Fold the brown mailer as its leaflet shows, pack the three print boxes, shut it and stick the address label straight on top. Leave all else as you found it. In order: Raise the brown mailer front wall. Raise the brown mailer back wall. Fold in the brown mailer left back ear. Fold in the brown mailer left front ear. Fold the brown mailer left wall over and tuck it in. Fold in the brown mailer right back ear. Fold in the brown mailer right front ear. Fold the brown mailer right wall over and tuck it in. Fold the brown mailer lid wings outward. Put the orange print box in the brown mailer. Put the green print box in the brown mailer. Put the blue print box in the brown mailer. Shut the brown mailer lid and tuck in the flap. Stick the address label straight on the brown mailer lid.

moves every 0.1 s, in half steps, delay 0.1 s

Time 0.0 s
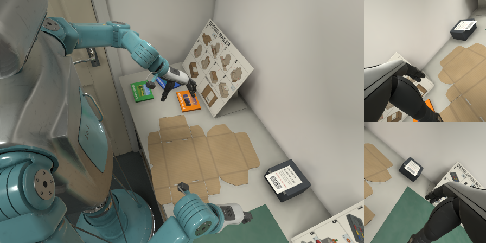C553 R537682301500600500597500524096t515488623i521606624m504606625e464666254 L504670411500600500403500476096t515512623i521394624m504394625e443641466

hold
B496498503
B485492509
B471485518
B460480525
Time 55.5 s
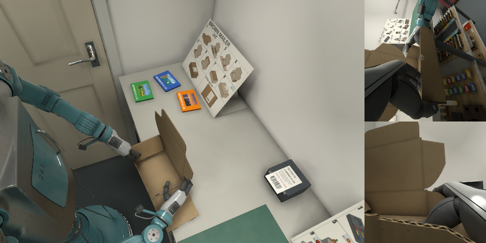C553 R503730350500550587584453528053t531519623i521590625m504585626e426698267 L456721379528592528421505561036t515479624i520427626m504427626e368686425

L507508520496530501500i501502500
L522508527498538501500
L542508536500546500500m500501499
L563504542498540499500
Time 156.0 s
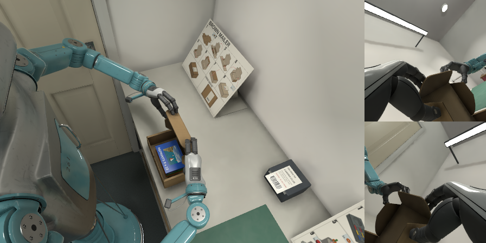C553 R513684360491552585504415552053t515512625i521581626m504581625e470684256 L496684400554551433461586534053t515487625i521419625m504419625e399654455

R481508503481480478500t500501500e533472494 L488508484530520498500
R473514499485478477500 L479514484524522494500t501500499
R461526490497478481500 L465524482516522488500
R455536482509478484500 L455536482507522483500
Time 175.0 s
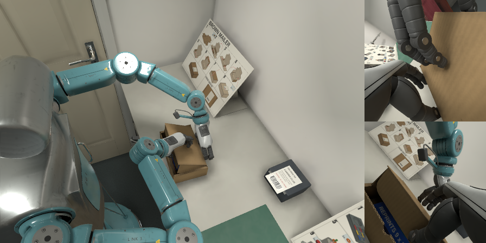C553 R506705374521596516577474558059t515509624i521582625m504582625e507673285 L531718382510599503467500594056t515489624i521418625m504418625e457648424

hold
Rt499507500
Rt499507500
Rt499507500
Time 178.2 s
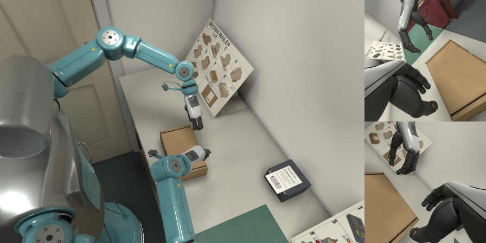C553 R522699356512596523577476559052t515514624i521580625m504580625e506671261 L517700402506600503459499591027t515475624i521432625m504433625e443634440

R593502463536498481500 L477502492t502480494i500513496m500507497
R595502463536498481500 Lt500499500i500501500m500501500
R595504463537498479500 Lt500496500i500503500m500502500
R593502463537498479500 Lt499510503i500493502m500497502
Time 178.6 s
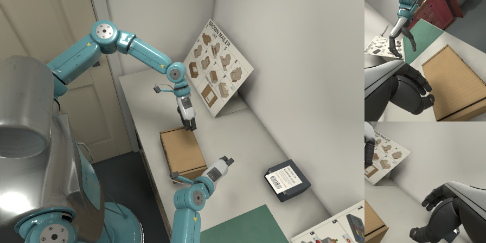C553 R545699349526582550570448549052t515514624i521580625m504580625e496675242 L512701400503600502454499589013t516465623i521439624m504436624e439630444

R592502465537496479500 Lt499507502
R592504465536496481500
R592504467534498480500
R594504467535498478500
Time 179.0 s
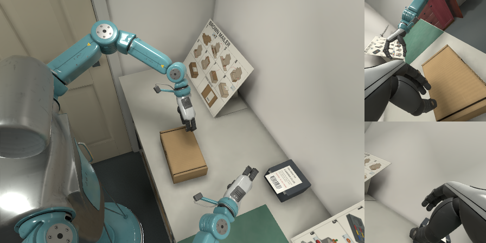C553 R566698342535562570560428534052t515513624i521580625m504580625e491685242 L512701400503600502455499589023t515472625i521434625m504434625e439630444

R587506467534498480500
R553506479522500489500
R519502493
hold
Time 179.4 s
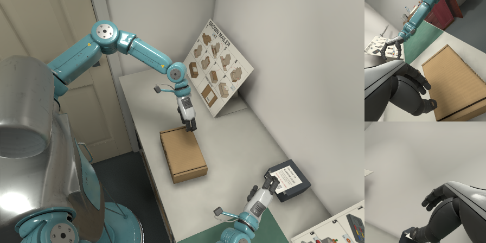C553 R578699338539547579553418523052t515513624i521580625m504580625e491692250 L512701400503600502455499589023t515472625i521434625m504434625e439630444

R500498500
R504506501t500503500i500497500m500497500
R521536508t500505500i500495500m500495500
R540568515m500495500
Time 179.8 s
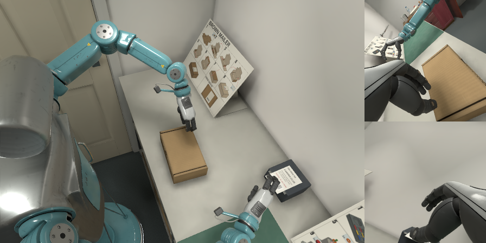C553 R579702338539547579553418523047t515516624i521578625m504578625e492693253 L512701400503600502455499589023t515472625i521434625m504434625e439630444

R548574521t500504500i500495500m500495500
R548560521t500504500i500495500m500495500
R542530520500502500500i500495500m500495500
R535508516498506501500t500503500i500495500m500495500
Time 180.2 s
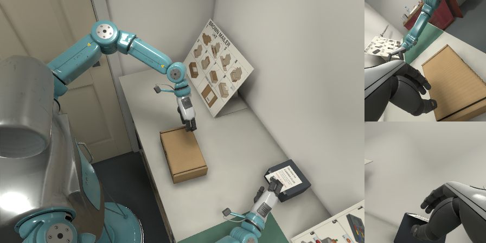C553 R588713342539547579553418522037t515520624i521572625m504572625e496693267 L512701400503600502455499589023t515472625i521434625m504434625e439630444

R521500508t500504500i500495500m500495500
Ri500495500m500495500
Rt500504500i500495500m500495500
Rt500504500i500495500m500495500
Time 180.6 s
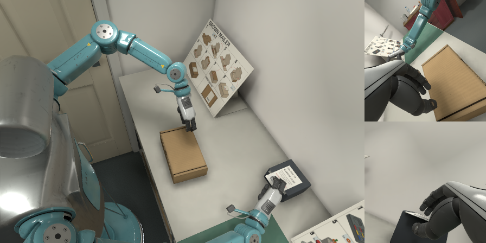C553 R592714344540548578554419522027t516524624i521566625m504566625e499690275 L512701400503600502455499589023t515472625i521434625m504434625e439630444

Rt499504500i500495500m500495500
Rt499504500i500495500m500495500
Rt500504500i500495500m500495500
Rt500505500i500495500m500495500
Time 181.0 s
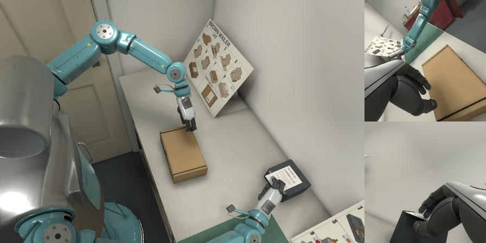C553 R592714343541548578554419522016t515528624i521560625m504560626e498691274 L512701400503600502455499589023t515472625i521434625m504434625e439630444

Rt500505500i500495500m500499500
Rt500505500i500494500m500500499
Rt500505500i500494500
Rt500505500
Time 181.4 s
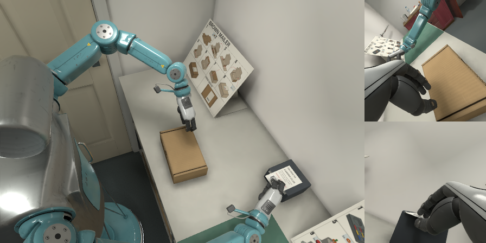C553 R592714343541548578554419522007t515534624i521554626m504559626e498691274 L512701400503600502455499589023t515472625i521434625m504434625e439630444

Rt500505500
Rt500501499i500497499
Rt501512496i499490496m500495498
R502498501t503524490i498482492m500491496
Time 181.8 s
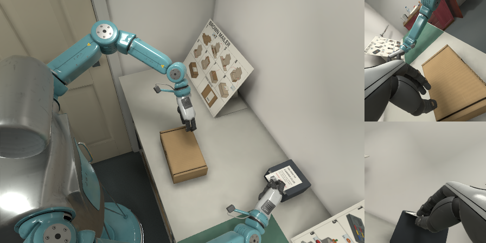C553 R592714343541548578554419522004t515537624i521551626m504560626e498691274 L512701400503600502455499589023t515472625i521434625m504434625e439630444

R501488498500498500500t504531484i498478488m500488494
R497478497502496499500t504529485
R495468497t504528486i497477488m501491496
R493458496501498496500
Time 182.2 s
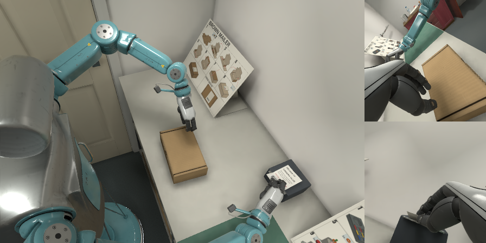C553 R592710343540547579553418522000t515542622i521550625m504555623e499690273 L512701400503600502455499589023t515472625i521434625m504434625e439630444

R493448496503498490500t503519491i498480490m501495498
R494442498505500489500t502517493i498482491m500496498
R495440497506500487500
R493444496506500487500
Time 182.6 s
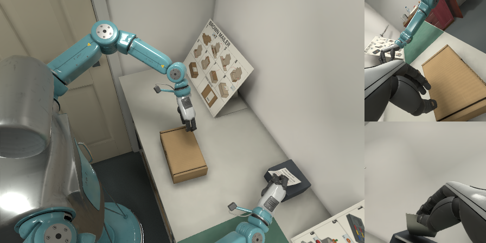C553 R590699343542542580548414520000t515542623i522550625m505555624e498689267 L512701400503600502455499589023t515472625i521434625m504434625e439630444

R497466497
R498488501
hold
R500500500
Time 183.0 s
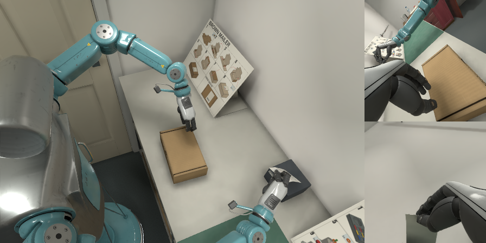C553 R589693342544539581544412519000t515541623i522549625m505555624e498689264 L512701400503600502455499589023t515472625i521434625m504434625e439630444

Re498506506
Re495514511
Re492518514
Re491518516
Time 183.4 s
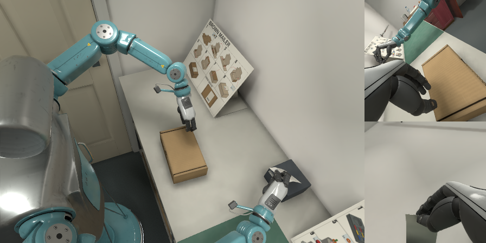C553 R590693342544539581544412518000t515541623i522549625m505555624e497691265 L512701400503600502455499589023t515472625i521434625m504434625e439630444

R500498500e491518518
Re490518520
Re492518523
R500500500501500498500e491516525
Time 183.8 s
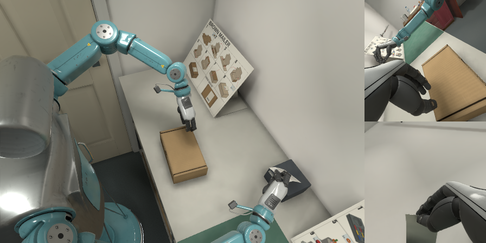C553 R590692342544539581544412518000t515541623i522549625m505555624e495694269 L512701400503600502455499589023t515472625i521434625m504434625e439630444

Re491516527
R486500507502502501500t503518492e481526516
R449500521505506503500e455548490
R415498533509508505500
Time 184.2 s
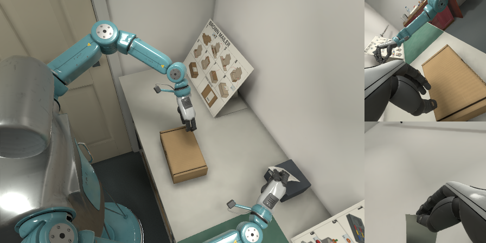C553 R587692343545538581544412517000t515541623i522549625m505555624e492699274 L512701400503600502455499589023t515472625i521434625m504434625e439630444

R398496539511508505500t504519492i497481491m500495498
R398496539511510505500t504522489i497479489m500494497
R400494542512510503500t504525488i497477488m500493497
R400494542512508503500t505527487i497476487m500493497
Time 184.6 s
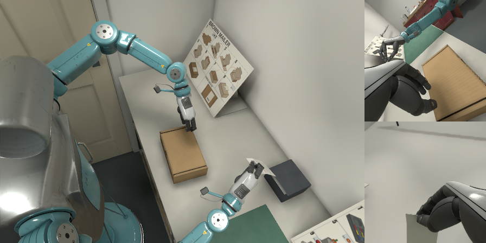C553 R567692351549534580548413507000t515542623i521549625m504555624e480709266 L512701400503600502455499589023t515472625i521434625m504434625e439630444

R400494540509508505500t505526487
R400496540509508505500e450528501
R400496540511510505500e442532518
R400496542511510505500
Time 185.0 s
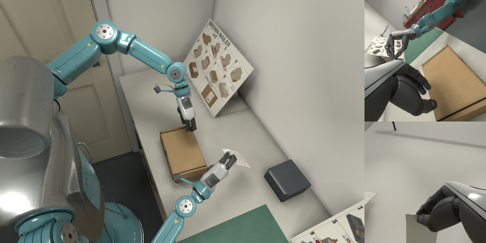C553 R545691359554530579551414497000t515542623i521549625m504555624e469716265 L512701400503600502455499589023t515472625i521434625m504434625e439631444

R400496542509508505500t505523489i497477488
R403496538509508505500t504518492i497481490m500495498e432524536
R407498537510508503500t504517493i497481491m500496498e457514522
R414502535508506502500t504519492i497480490m500495498e481506509
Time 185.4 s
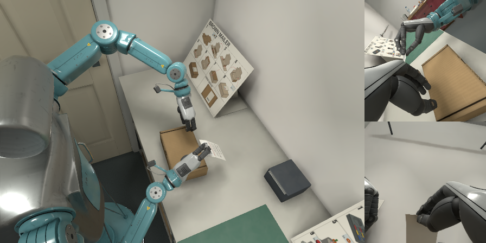C553 R524689367558526577554417487000t515542623i522549625m504555624e454722272 L512701400503600502455499589023t515472625i521434625m504434625e439630444

R423508531506504502500t504522490i497478489m501494497e495502503
R431514527t504525487i496477487m501493496e504498499
R438518525e499500502
R451516520t504518492i498481490m500496498e488502507
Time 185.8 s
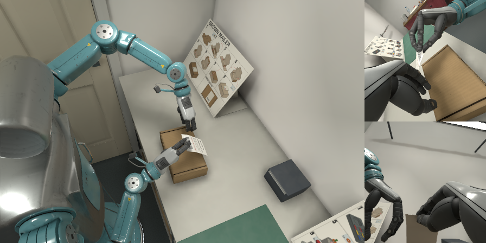C553 R507692374560524576554418483000t515542623i521549625m505555624e451723274 L512701400503600502455499589023t515472625i521434625m504434625e439630444

R474510514t504517493i497482491e488502507
Re497500503
R500500500
hold
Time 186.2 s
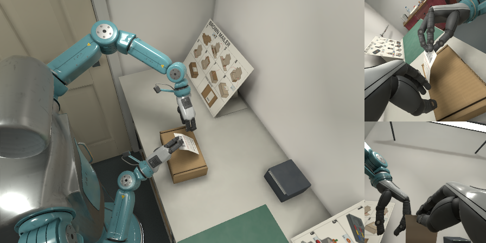C553 R503693376560524576554418483000t516541623i522549625m505555624e449723275 L512701400503600502455499589023t515472625i521434625m504434625e439630444

R502500501
R508504502502502501500
R510510503
R504522501499500502500 L502500501
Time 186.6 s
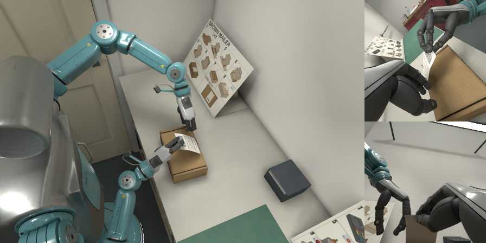C553 R504694376561524576554418482000t516541623i522549625m505555624e450723275 L512701400503600502455499589023t515472625i521434625m504434625e439630444

R496534499499500504500
R486536496497500510500
R479536494496500514500 L504504485
R477534494496500515500 L515510450
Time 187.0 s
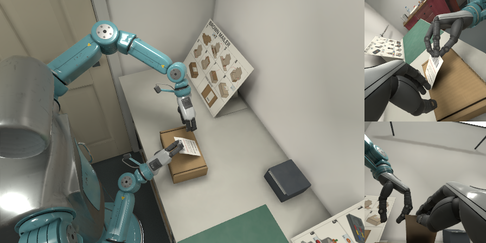C553 R503700376559528576558420483000t516541623i522549625m505555624e448724274 L513701400503600502455499589023t515472625i521434625m504434625e439631444

R481536493495500517500i497481490 L526516420
R485536494492500523500 L531522409
R488530497491500525500 L525530422
R492518500496500515500 L513540452501502498500
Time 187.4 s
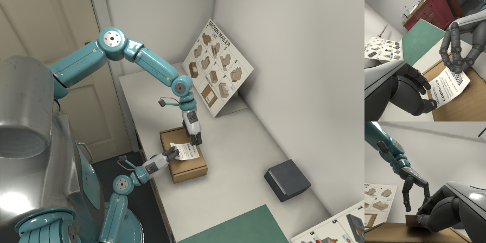C553 R499708374554539574569429487000t515541623i520549625m505555624e442724272 L518705384502600503455499589023t515472625i521434625m504434626e447631435

Rt505520492 L504548476
Rt506523490i498479489m500494497 L500550492
L499542498
L498526501
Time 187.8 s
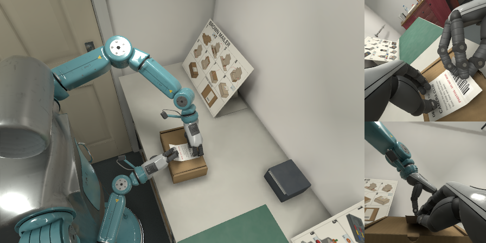C553 R498710374553542574572432487000t515541623i521549625m504556624e440724273 L519713379503600503455499589023t515473625i521435625m504434625e452636431

Rt506525487i497477487m500492496
Rt507527487i497476487m500491496 L497526503499500502500m500499500
Li501499501
R501498502493494502500t504516493i498485493m500495498 Lt500498500
